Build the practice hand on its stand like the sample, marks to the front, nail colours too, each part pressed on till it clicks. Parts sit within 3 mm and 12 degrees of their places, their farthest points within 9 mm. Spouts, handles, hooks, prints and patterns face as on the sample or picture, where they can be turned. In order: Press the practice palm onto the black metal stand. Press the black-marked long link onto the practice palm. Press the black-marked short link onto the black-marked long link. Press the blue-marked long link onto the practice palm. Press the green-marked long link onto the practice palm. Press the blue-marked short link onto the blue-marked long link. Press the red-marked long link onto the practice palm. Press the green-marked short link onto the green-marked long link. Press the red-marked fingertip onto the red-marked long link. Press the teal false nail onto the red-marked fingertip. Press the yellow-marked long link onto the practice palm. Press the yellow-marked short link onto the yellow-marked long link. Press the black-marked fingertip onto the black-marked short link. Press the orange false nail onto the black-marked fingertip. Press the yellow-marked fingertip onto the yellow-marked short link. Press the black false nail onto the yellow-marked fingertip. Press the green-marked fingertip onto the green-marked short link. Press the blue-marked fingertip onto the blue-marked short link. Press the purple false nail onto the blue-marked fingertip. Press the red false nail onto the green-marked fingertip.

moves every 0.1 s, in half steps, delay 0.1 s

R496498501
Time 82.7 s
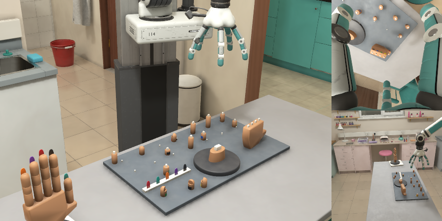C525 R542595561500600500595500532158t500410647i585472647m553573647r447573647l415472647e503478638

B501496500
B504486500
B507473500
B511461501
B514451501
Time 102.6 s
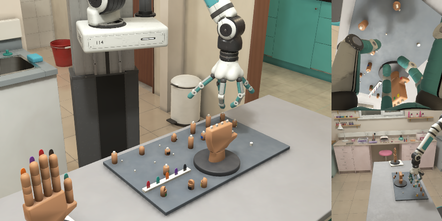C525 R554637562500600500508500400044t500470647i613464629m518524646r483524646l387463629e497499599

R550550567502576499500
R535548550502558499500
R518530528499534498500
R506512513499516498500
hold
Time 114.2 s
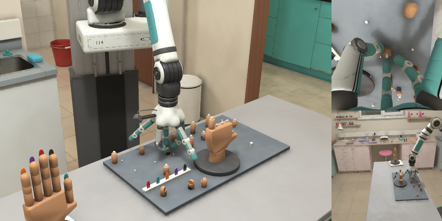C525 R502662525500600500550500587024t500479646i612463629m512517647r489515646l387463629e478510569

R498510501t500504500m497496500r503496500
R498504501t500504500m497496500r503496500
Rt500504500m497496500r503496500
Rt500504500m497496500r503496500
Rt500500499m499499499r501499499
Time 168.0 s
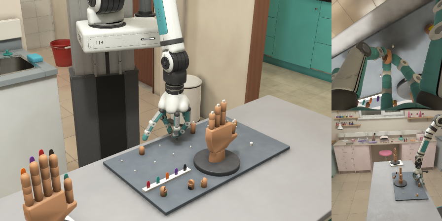C525 R507655545500600500567500426010t500486645i600467639m507511646r492510646l400468639e480499581

R485466483500578500500i493502504l507502504
R487494485500572500500i493502504l507502504
R490516488500554500500i494502503l505502503
R492540494500530500500
R495552497
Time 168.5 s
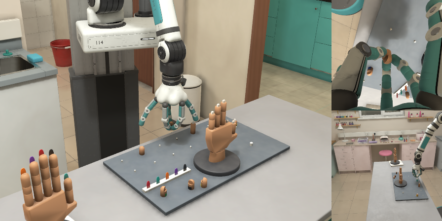C525 R505652542500600500514500401010t500486645i591470644m507511646r492510646l409470644e479500579

R496544501500502500500
R499526502
R499510502
hold
hold
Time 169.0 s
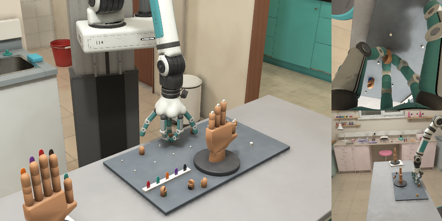C525 R505661541500600500512500401010t500486645i590471645m507511646r492510646l410471645e482505576

R496504501491480498500
R496512501485464500500
R498512501490474501500t500531475m481472473r521475474l501500500
R498510501496492499500
R498504501
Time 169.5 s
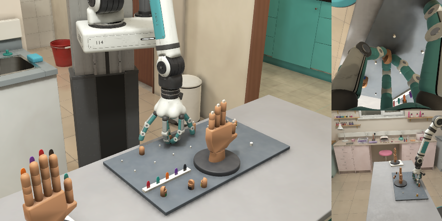C525 R505663541500600493529493405010t500486645i590471645m507511646r492510646l411471645e483506576

hold
hold
Rt500524482m485478481r516480482
Rt500509495m494492495r506493495
Rt500499500m500500501r500501500
Rm500501500
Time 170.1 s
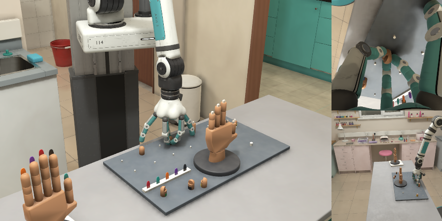C525 R505663541501600493529493404012t500485645i590471645m508512647r492510646l411471645e483506576

Rt500500499m500500499r500500499
Rt500500499m500500499r500500499
Rt500498499i501500499m502502499r499502499l498500499
Rt500492500i509497495m506507499r495508500l491497495
Rt500486501i515495491m509511499r492512500l487496493
Rt500487502i516495490m508510501r492512501l483494489
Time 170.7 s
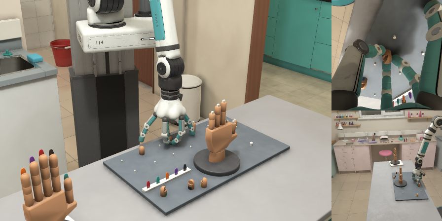C525 R505664541501600493529493404024t500479645i594469642m511516646r489515646l406470642e483506575

Rt500493501i514496490r495507501l486495490
Ri509497493l490497493
Rt500501500i506498495l494498495
Rl496499497
hold
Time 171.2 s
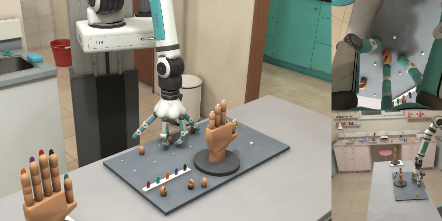C525 R505664541501600493529493404044t500470646i611464631m518524647r483524647l389464631e483506575

hold
R498488501
R498474501i501500499
R497450503500498500500
R497432503500494500500
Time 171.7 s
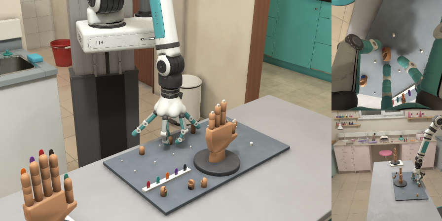C525 R505660541501600493529493405044t500470646i612464630m518525647r483524647l387463629e481502579

R498442501500478500500
R498466501502460501500
R498486501504440501500
R498494501504424501500
R498498501502414501500
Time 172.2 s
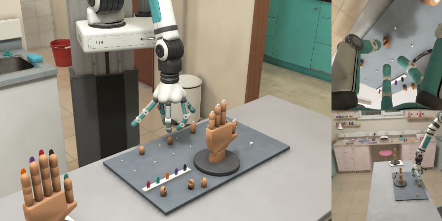C525 R505649541502600495562495421044t500470646i613464629m518525647r483524647l387463629e477496583

R498498501502410501500
R498498501503408503500
R498498501501408504500
R499498502501414504500
R497498503501422504500
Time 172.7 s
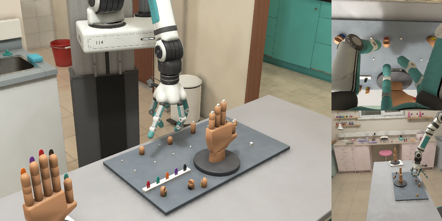C525 R505649541502600500600498495044t500470646i613464629m518525647r483524647l387463629e477497582

R498500501499442502500
R498500501498468501500
R498498501500486500500
hold
hold
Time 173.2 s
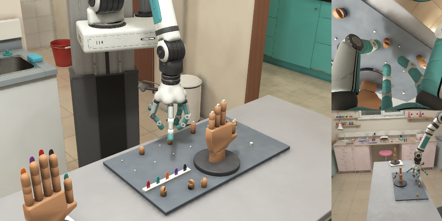C525 R505649541500600500595500532044t500470646i613464629m518525647r483524647l387463629e477497582

R497498503500506500500
R497498503500514500500
R498498501500532500500
R498498501500552500500
R498498501500568500500
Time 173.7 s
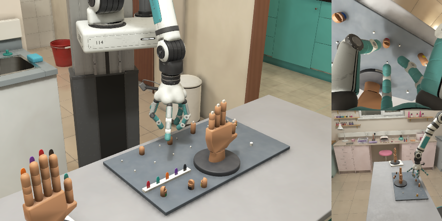C525 R505649541500600500599500514044t500470646i613464629m518525647r483524647l387463629e477497582

R496498501500578500500
R496498501500580500500
R498498501500578500500
R498498501499572498500
R498498501499560498500
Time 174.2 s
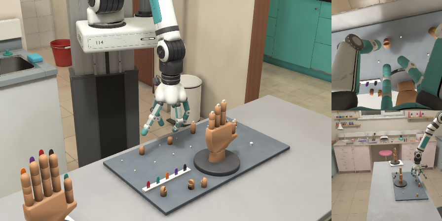C525 R505649541500600500584500445044t500470646i613464629m518525647r483524647l387463629e477497582

R496498501500540500500
R498498501500520500500
R498498501500508500500
hold
hold
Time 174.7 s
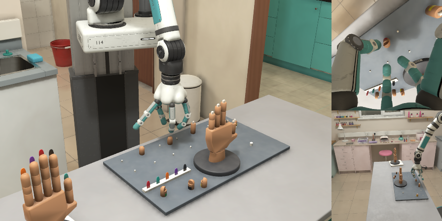C525 R505649541500600500566500425044t500470646i613464629m518525647r483524647l387463629e477497582

R497508503m499498500r501499500
R497516503500502500500t500504501m497495500r503496500
R498526501
R499534498499502498500t500505500m496495500r503496500
R498542501t500506500m496495500r503496500
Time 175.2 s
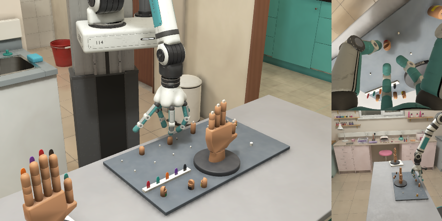C525 R505654541500600500565500424036t500474647i613464629m515521647r485521647l387463629e479501578

R496540501t500506500m496495500r503496500
R497530503t500505500m496495500r503496500
R498518501t500506500m496495500r503495500
R498510501t500506500m496495500r503495500
Rt500506500m496495500r503495500
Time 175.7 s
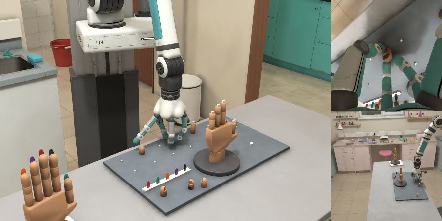C525 R505663541500600500565500424020t500482647i613464629m510514647r489515647l387463629e482506574

R497500503t500506499m496494499r504495499
Rt500500499m499499498r504495499
Rt500509495i499500501m494492494r505494496
Rt500523485i495501504m487481485r512484487l503501503
Rt500534474i494502505m481474477r517476478l506502505
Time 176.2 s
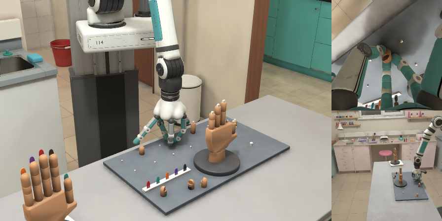C525 R505663541500600500565500424013t500485647i613464629m508512647r492511647l387463629e482506574

R498498501t500528479i494502505m484478482r514480483l507502506
R498496501t500527480i494502505m485479483l506502505
R498490501t500527481i494502505l506502505
R498476501i494502504m486478483l506502505
R498448501i494502504l506502504
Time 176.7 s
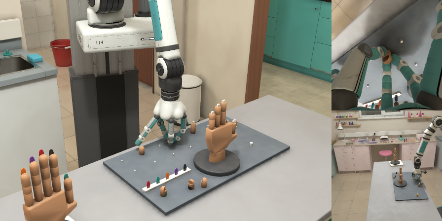C525 R505662541500600500565500424011t500487646i603467637m507511647r492512646l396466637e481505575

R501420502i493502504l503501502
R507400502i493502504l502500501
R521390502t500528479i493502504m484477481r514478482l504501502
R555386503501502502500t500531476i493502504m482474478r515476479
R587388500t500534472m481472475r517473476l504501502
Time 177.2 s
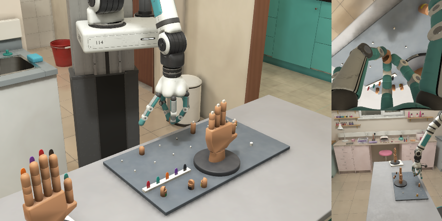C525 R508637541501600500565499424011t500487646i594470643m508511647r493512646l403468641e474490591

R607392489t500535470m480471473r518472474l504502502
R611400475502502499500i498501501l504502502
R609428459l504502502
R601464445499502498500m481471473l504501502
R588514436499502498500
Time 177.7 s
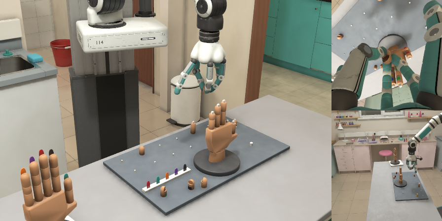C525 R538613534499600500563500423010t500487646i589471645m507511647r493511646l408471644e482492593

R571550434t500532474i499500500m482473476r516474477
R545570452t500535471m481471473r517472474
R522568473
R506548490
R498524499t500533473m482473475r516473476l501500500
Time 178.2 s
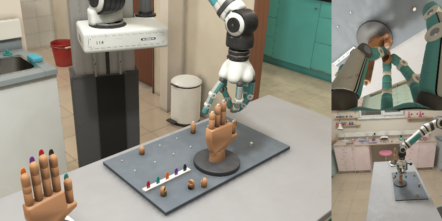C525 R553627522500600500563501422010t500487646i588471645m507511647r492511646l411471645e493508582

R494508502t500530477m484475479r514475480
Rt500526482m486478483r512479484
Rr512479483
R498498501
R498500501499502498500
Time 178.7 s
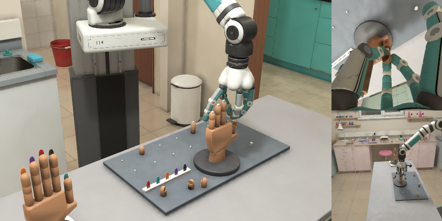C525 R552629522500600500563500422011t500486646i588471645m507511647r492511646l412471645e493508582

R498502501501504496500
R498506499502506491500
R498508499502506491500
R498510501503504495500
R499514502
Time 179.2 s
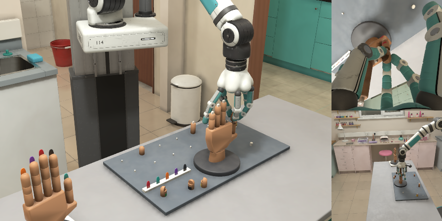C525 R553631521505600501559498420011t500486646i588471645m507511647r492511646l412471645e492509580

R497516503t500529479i501500500m486477482r512478483
R496522501t500532476m484475479r514475480
R496530501t500534472m482473476r516473477
R496536501500500500500t500536469m480472473r519474475
R496542501
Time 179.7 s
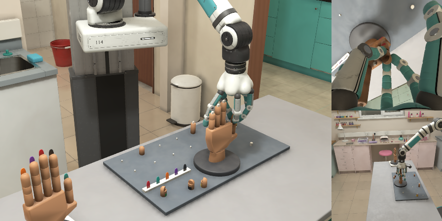C525 R553633521506600501559497419010t500486646i589471645m507510646r492511645l412471645e493510580

Rr518474476
R496532499
hold
hold
R496516501t500520487m489485489r509485490
R498506501500500500500t500501500m499500500r500499500
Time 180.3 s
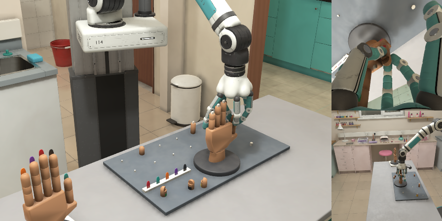C525 R553635521507600501559497419010t500486646i589471645m507510646r494512645l412471645e493510579

R498502501t500499500m501500500r500501500
R496498501
R496490501t500501499m500500499r500501500
R497476503t500500499m500501500
R497446503t500497498i502499499m502504499r497504499l498500499
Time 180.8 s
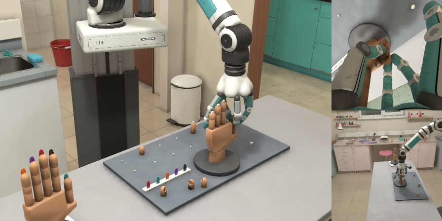C525 R553633521506600501559497419015t500483647i589471645m509511647r493514646l412471645e492509580

R496418501t500492499i512496493m507510499r494507500l488496494
R489402497i515495491m506509500r493506501l484495491
R478404488498500499500t500495501i515495490m504506501
R450428470495500497500i512496491l488496491
R424458453493498498500i509497493l490497492
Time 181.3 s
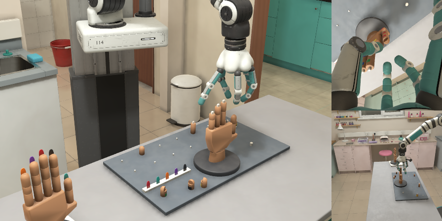C525 R550611519508600499559495419033t500475646i604466636m514520646r487520646l397466637e484498586

R404488440491498496500i506498495
R396510433491498496500i503499497l496499496
R394538432489498497500
R394564432489498497500i502499498l499499499
R392580433488498495500i502499498l496499496
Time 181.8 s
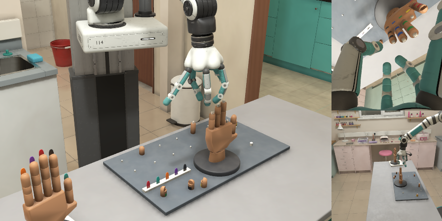C525 R523614501511599491560486421034t500475646i609464632m515520647r486520646l390465632e472496579

R394586434488498495500i504499496l496499496
R400588441489498497500
R413586448491498496500i503499497l497499497
R440580465493498498500
R468572482
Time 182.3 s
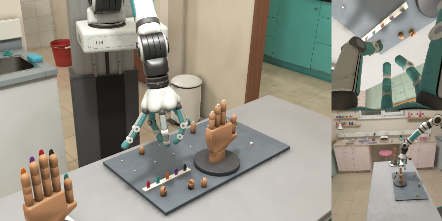C525 R498638485515597483561477424034t500475646i611464631m515520647r486520646l389464631e465508565

R488548493496500501500l498499498
R498524499
hold
hold
R499498502
